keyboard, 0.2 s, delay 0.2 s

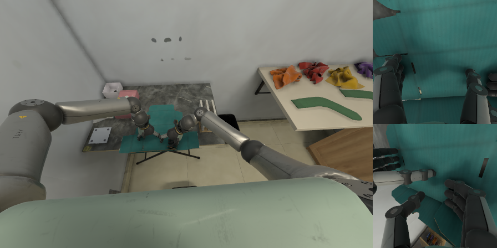R -127 713 331, -58 81 -8, 80 59 11, 40, tips 0 -30 145, 23 28 147, 0 28 147, -23 28 146. L -235 735 373, 0 100 2, 99 1 -11, 126, tips 0 75 145, 23 -74 147, 0 -74 147, -23 -74 147. Camera 752, 0 84 55, 100 0 0

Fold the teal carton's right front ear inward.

R> d10 r1 w15 e2 ring 0 -1 1 L> x10 thumb 0 1 -1 index 0 -1 -1 ring 0 0 -1
